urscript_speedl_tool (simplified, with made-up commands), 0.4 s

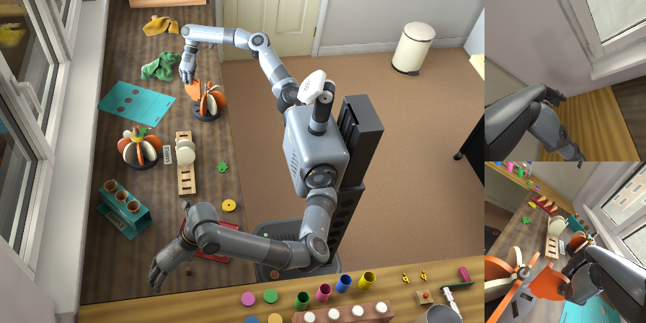R -212 1350 1559, -1 100 -2, -33 -2 -94, 4, tips 16 36 123, 24 56 125, 6 56 124, -14 42 57. L -168 1116 495, 0 100 0, 83 0 56, 96, tips 17 13 122, 29 -106 123, 6 -107 125, -18 -107 121. Base. Camera 1541, 2 78 62, 100 -3 0

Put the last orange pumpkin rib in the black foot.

right: speedl(in_tool([0.013, -0.007, 0.076, 0.00, 0.00, -0.28]), a=5)
right: rq_move(255)
right: set_thumb([0.000, 0.000, 0.000])
right: set_index([0.000, 0.000, 0.000])
right: set_middle([0.000, 0.000, 0.000])
right: set_ring([0.000, 0.000, 0.000])
left: speedl(in_tool([0.004, 0.000, -0.001, 0.00, 0.00, 0.00]), a=5)
left: rq_move(0)
left: set_thumb([0.000, 0.000, 0.000])
left: set_index([0.000, 0.000, 0.000])
left: set_middle([0.000, 0.000, 0.000])
left: set_ring([0.000, 0.000, 0.000])
set_base([0.000, 0.000, 0.000])
